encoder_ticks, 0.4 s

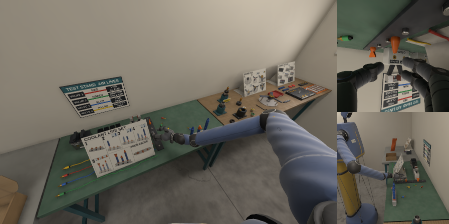R joints 67 40 -117 103 23 -19 -21, 791 19 966, 63 68 -37, -74 68 0, 36, tips 0 -30 176, 15 28 178, -15 29 178. Torso joints 936. Camera 141 -16 1759, 75 -8 -66, -11 -99 0
2807,2500,716,3218,2306,1833,1804,36,0,-30,176,15,28,178,-15,29,178,936

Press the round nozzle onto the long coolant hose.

2790,2482,720,3192,2313,1839,1800,36,0,-30,176,15,28,178,-15,28,178,936
